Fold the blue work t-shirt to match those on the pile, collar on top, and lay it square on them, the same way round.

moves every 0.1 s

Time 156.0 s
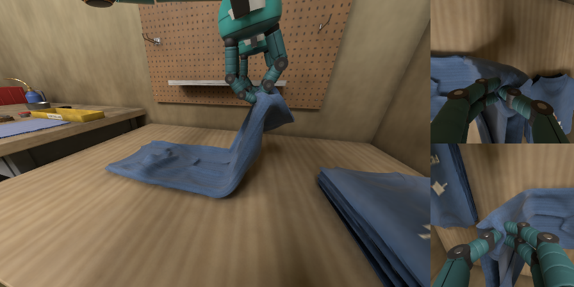C524 R520506318527596506407524528000t500492646i512510645m488507648e544457251 L533507363527596506593476473000t500503645i512490647m488489645e449459331 E542524

B492518500
B490521500
B488525500
B487528500
B486531500
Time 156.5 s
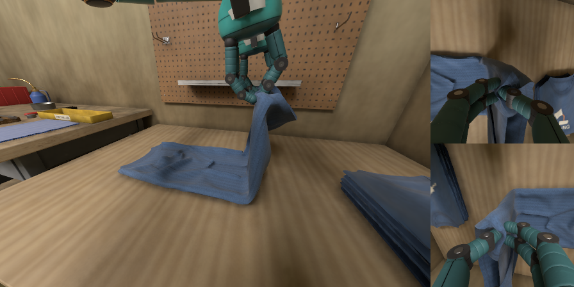C524 R520506318527596506407524528000t500492646i512510645m488507648e545457251 L533507363527596506593476473000t500503645i512490647m488489645e450459330 E542524

B485533501
B484535501
B483536500
B483537500
B483538500
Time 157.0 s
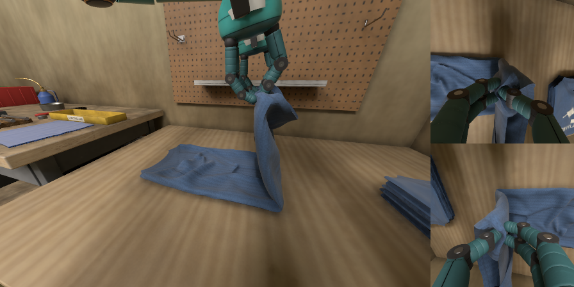C524 R520506318527596506407524528000t500492646i512510645m488507648e546457251 L533507363527596506593476473000t500503645i512490647m488489645e451459330 E542524

B483538500
B483538500
B483537500
B483535500
B484533500
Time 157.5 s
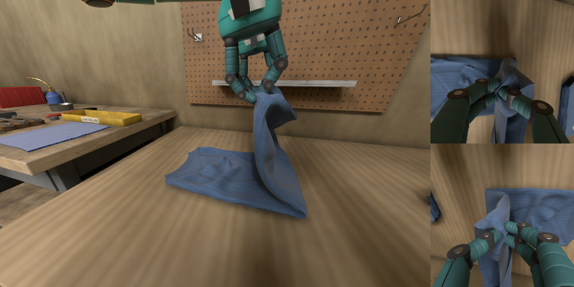C524 R520506318527596506407524528000t500492646i512510645m488507648e546457251 L533507363527596506593476473000t500503645i512490647m488489645e450459330 E542524

B486531501
B487528501
B488526500
B490523500
B492519500
